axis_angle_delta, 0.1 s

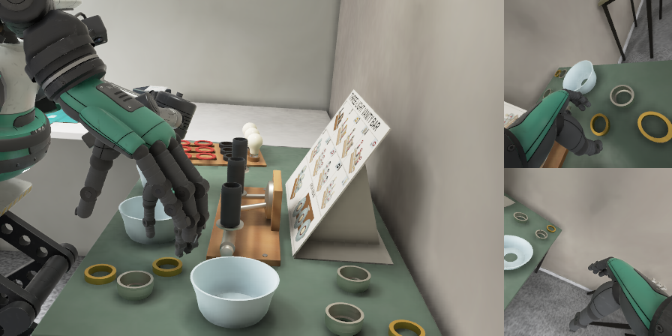R 425 -440 242, 0 -1 -100, 99 -16 0, 96, tips 15 -12 123, 21 106 124, 4 106 125, -13 107 122, -28 104 102. L 398 -104 57, -1 0 -100, -76 65 1, 69, tips 15 -5 124, 24 -89 126, 6 -89 125, -10 -40 66, -21 -39 60. Base. Camera 534 -945 457, 0 95 -30, 100 2 6

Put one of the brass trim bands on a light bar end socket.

right position: 0.0 0.0 0.0; thumb: 0.0 0.0 0.0
left position: 0.2 -0.1 -1.3; thumb: 0.0 0.0 0.0; index: 0.0 0.0 0.0; middle: 0.0 0.0 0.0; ring: 0.0 0.0 0.1; little: 0.0 0.0 0.0
base: 0.0 0.0 0.0
